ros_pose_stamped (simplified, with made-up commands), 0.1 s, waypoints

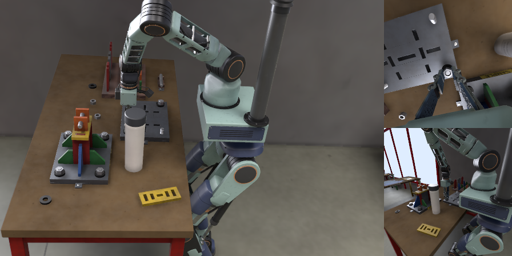R 367 -80 801, 0 -1 -100, 0 100 -1, 23. Base. Camera 347 1423 1839, -13 -82 -56, -99 9 10
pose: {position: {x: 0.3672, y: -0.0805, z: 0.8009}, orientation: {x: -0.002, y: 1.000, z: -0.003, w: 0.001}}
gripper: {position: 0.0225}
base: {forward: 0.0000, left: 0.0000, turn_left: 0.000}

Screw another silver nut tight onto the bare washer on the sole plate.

pose: {position: {x: 0.3670, y: -0.0778, z: 0.7998}, orientation: {x: -0.002, y: 1.000, z: 0.002, w: -0.001}}
gripper: {position: 0.0437}
base: {forward: -0.0002, left: -0.0003, turn_left: 0.000}
